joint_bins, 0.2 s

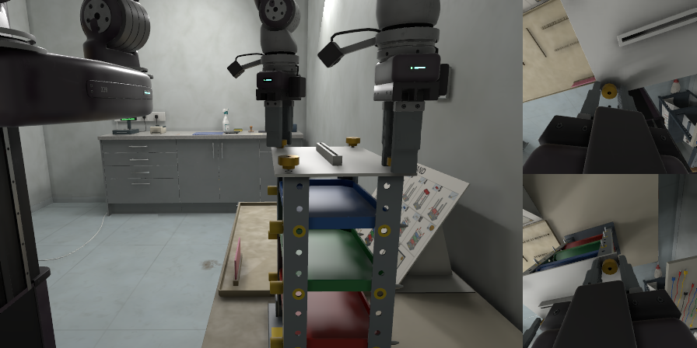R joints -7 40 23 74 0 42 12, 529 -130 372, 1 1 -100, -9 -100 -1, 34. L joints -15 20 30 106 -1 24 -13, 389 100 375, -1 1 -100, -48 -88 0, 34. Torso joints 984. Base. Camera 358 -565 444, -1 98 -20, 100 0 -1

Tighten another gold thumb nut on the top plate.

128 128 128 128 128 128 36 93 128 127 129 128 126 126 221 92 128 128 128 128
